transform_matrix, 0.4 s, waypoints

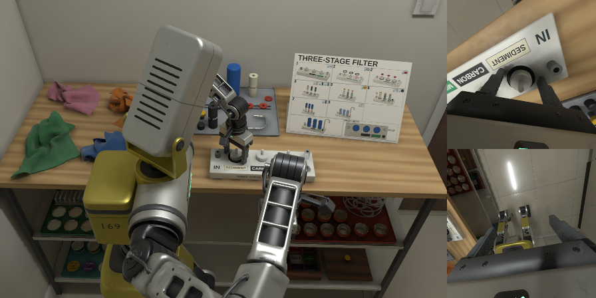R 309 -144 1169, 0 0 -100, 0 -100 0, 110. L 232 383 897, 1 0 -100, -75 66 -1, 70. Base. Camera 193 -676 1938, 0 72 -69, 100 1 1
right matrix: 1.000 0.000 -0.001 0.309 0.000 -1.000 0.001 -0.144 -0.001 -0.001 -1.000 1.169; gripper: 0.110
left matrix: -0.661 -0.750 0.012 0.232 -0.750 0.661 0.005 0.383 -0.011 -0.006 -1.000 0.897; gripper: 0.070
base: 0.000 0.000 0.000

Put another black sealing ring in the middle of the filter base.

left matrix: -0.655 -0.755 0.012 0.232 -0.755 0.655 0.005 0.385 -0.012 -0.006 -1.000 0.956
